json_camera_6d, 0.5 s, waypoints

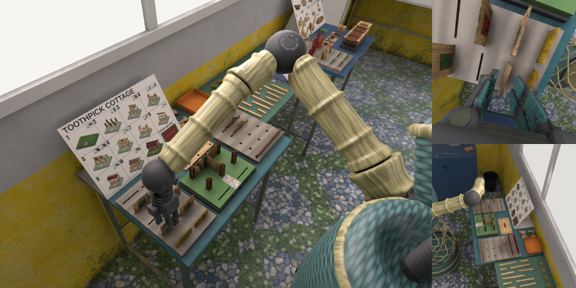R -155 241 887, -3 69 72, 80 45 -40, 32. Camera 890, 3 -69 -72
{"arm": {"position": [-0.155, 0.241, 0.887], "rotation": [0.605, -0.564, 0.562, 0.796, 0.454, -0.400], "gripper": 0.032}}

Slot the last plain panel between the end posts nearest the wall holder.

{"arm": {"position": [-0.156, 0.251, 0.898], "rotation": [0.606, -0.563, 0.562, 0.795, 0.455, -0.400], "gripper": 0.032}}
